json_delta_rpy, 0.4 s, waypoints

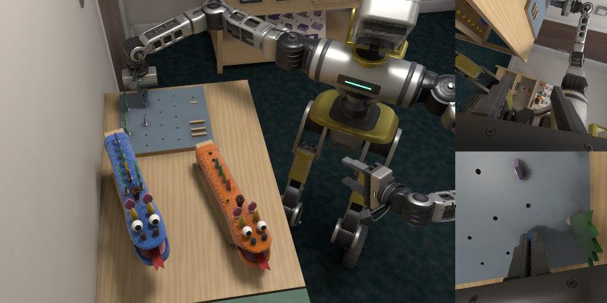R 213 -679 63, 0 0 -100, 59 -81 0, 3. L 329 57 202, -44 -84 -31, -15 -27 95, 56. Base. Camera 1109 84 1107, -59 -28 -76, -44 90 1

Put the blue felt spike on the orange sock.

{"right": {"position": {"x": 55.2, "y": 117.7, "z": 56.1}, "rotation": {"roll": -0.3, "pitch": 0.1, "yaw": 3.8}, "grip": 0.00}, "left": {"position": {"x": 0.1, "y": 0.2, "z": 0.0}}}
